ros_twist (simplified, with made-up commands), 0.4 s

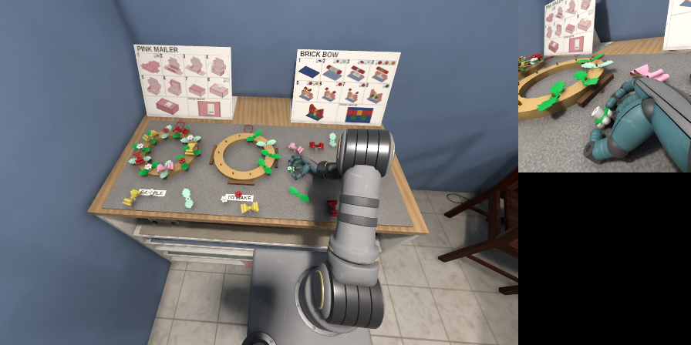R 483 72 864, -19 83 -53, 97 23 0, 22, tips 13 15 91, 14 63 91, 6 37 62. Base. Camera 12 163 1502, 58 3 -81, 6 -100 0

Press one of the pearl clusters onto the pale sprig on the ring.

twist: {linear: {x: 0.000, y: 0.000, z: 0.000}, angular: {x: 0.00, y: 0.00, z: 0.00}}
gripper: {position: 0.013}
thumb: {thumb_x: 0.003, thumb_y: 0.012, thumb_z: 0.000}
index: {index_x: 0.002, index_y: -0.018, index_z: 0.001}
middle: {middle_x: 0.000, middle_y: 0.000, middle_z: 0.000}
cmd_vel: {linear: {x: 0.000, y: 0.000}, angular: {z: 0.000}}
